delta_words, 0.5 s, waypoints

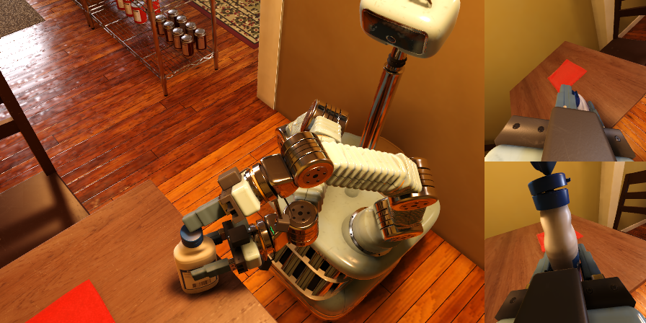R -92 767 382, -95 14 -30, -30 -1 95, 49. L -85 635 390, -86 42 -27, 3 58 81, 0. Camera 871, 0 77 64, 100 0 0

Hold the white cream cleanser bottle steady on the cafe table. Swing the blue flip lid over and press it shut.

R down 1 tipaway 0 close 5 L down 9 away 2 tipaway 0 open 1
